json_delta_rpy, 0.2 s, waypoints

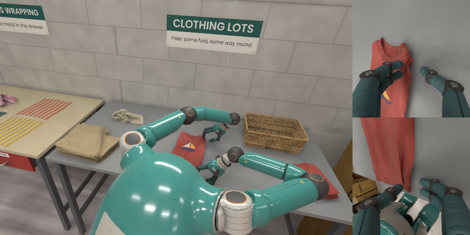R 321 12 33, -25 53 -81, 34 -73 -59, 34, tips 0 -26 146, 12 25 147, -12 25 147. L 635 157 34, -9 57 -82, 45 -71 -54, 34, tips 0 26 146, 12 -25 146, -12 -25 146. Base. Camera -343 -314 828, 68 51 -52, 62 -78 4

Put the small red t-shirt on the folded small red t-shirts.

{"right": {"position": {"x": 0.4, "y": -1.3, "z": 3.9}, "rotation": {"roll": -0.7, "pitch": -0.2, "yaw": -0.2}, "grip": 0.28, "thumb": {"thumb_x": 0.0, "thumb_y": -3.9, "thumb_z": 0.0}, "index": {"index_x": 0.0, "index_y": 3.9, "index_z": 0.0}, "middle": {"middle_x": 0.0, "middle_y": 3.9, "middle_z": 0.0}}, "left": {"position": {"x": 0.0, "y": -1.1, "z": 4.0}, "rotation": {"roll": -0.8, "pitch": -0.4, "yaw": 0.3}, "grip": 0.28, "thumb": {"thumb_x": 0.0, "thumb_y": 3.9, "thumb_z": 0.0}, "index": {"index_x": 0.0, "index_y": -3.9, "index_z": 0.0}, "middle": {"middle_x": 0.0, "middle_y": -4.0, "middle_z": 0.0}}, "base": {"forward": 0.1, "left": 0.0, "turn_left": 0.0}}
